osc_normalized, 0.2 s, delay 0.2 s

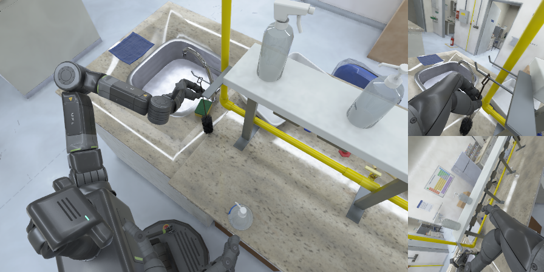R 240 -121 650, 49 86 -14, 80 -51 -32, 96, tips 15 -36 106, 21 129 107, 4 131 108, -13 131 105, -30 124 85. L 486 350 318, 78 -13 -62, -17 -98 -2, 0, tips 15 -39 124, 21 -51 126, 4 -53 125, -12 -47 122, -28 -49 109. Camera 256 -204 1063, 18 45 -87, 89 -46 -5

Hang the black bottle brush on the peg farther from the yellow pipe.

[0.126, -0.034, -0.218, -0.088, -0.027, 0.068, -1.00, 0.000, 0.007, 0.000, 0.000, 0.000, 0.000, 0.000, -0.001, -0.006, -0.001, -0.010, 0.005, 0.001, -0.010, 0.013, 0.000, 0.000, 0.000, 0.011, 0.006, 0.000, 0.91, 0.003, 0.019, 0.001, -0.001, -0.007, 0.000, 0.000, -0.015, -0.003, 0.000, -0.013, 0.000, 0.000, -0.013, 0.000]
